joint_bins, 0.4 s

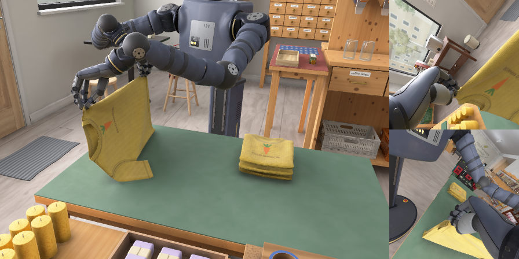R joints 64 43 -56 114 112 -78 -46, 387 -67 247, -6 16 -99, -36 92 17, 0, tips 15 48 121, 24 51 125, 4 54 125, -13 48 121, -28 50 109. L joints 67 13 -36 59 62 -67 -49, 743 74 248, 37 -3 -93, -36 92 -17, 0, tips 12 -47 121, 22 -54 125, 3 -57 126, -13 -50 122, -28 -52 109. Torso joints 697. Base. Camera 1229 832 583, -72 -55 -43, -62 78 3

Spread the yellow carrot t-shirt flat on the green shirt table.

143 136 145 115 157 109 125 0 128 128 128 128 128 128 128 128 128 128 128 128 128 128 128 149 117 123 119 126 132 137 0 128 128 128 128 128 128 128 128 128 128 128 128 128 128 128 128 128 128 128
